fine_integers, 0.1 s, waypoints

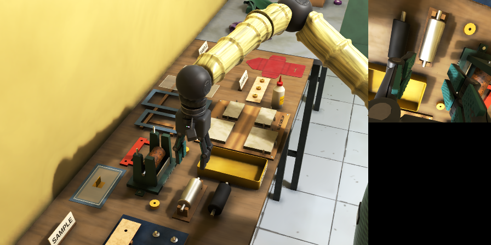R 645 28 129, -1 1 -100, 100 0 -1, 56. Camera 311 946 931, 30 -76 -58, -93 -36 0
64471,2831,12899,-22155,-22111,-20,5603

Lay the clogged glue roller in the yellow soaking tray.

71819,1277,13948,-22186,-22172,-109,5605
